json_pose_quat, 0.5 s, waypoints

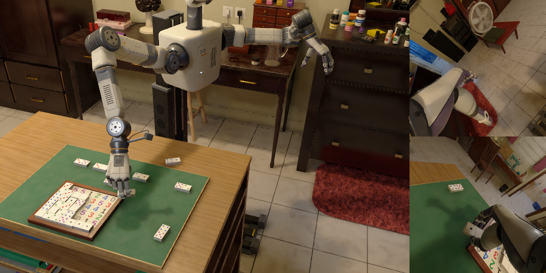R 317 -722 896, 3 -1 -100, 65 -76 3, 24, tips 15 26 124, 24 64 126, 7 65 125, -10 43 56, -22 42 51. L 569 214 1110, 0 0 -100, -100 0 0, 96, tips 15 12 123, 21 -106 124, 4 -106 125, -13 -107 122, -28 -104 102. Base. Camera 1151 -1399 1814, -50 67 -55, 80 60 2
{"right": {"position": [0.317, -0.722, 0.896], "rotation": [0.012, 0.938, 0.347, 0.013], "gripper": 0.024, "thumb": [0.015, 0.026, 0.124], "index": [0.024, 0.064, 0.126], "middle": [0.007, 0.065, 0.125], "ring": [-0.010, 0.043, 0.056], "little": [-0.022, 0.042, 0.051]}, "left": {"position": [0.569, 0.214, 1.110], "rotation": [0.000, 0.707, -0.707, 0.000], "gripper": 0.096, "thumb": [0.015, 0.012, 0.123], "index": [0.021, -0.106, 0.124], "middle": [0.004, -0.106, 0.125], "ring": [-0.013, -0.107, 0.122], "little": [-0.028, -0.104, 0.102]}, "base": [0.000, 0.000, 0.000]}

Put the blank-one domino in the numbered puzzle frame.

{"right": {"position": [0.263, -0.840, 0.888], "rotation": [0.015, 0.987, 0.161, 0.009], "gripper": 0.010, "thumb": [0.017, 0.038, 0.121], "index": [0.023, 0.058, 0.124], "middle": [0.007, 0.060, 0.123], "little": [-0.022, 0.042, 0.050]}}
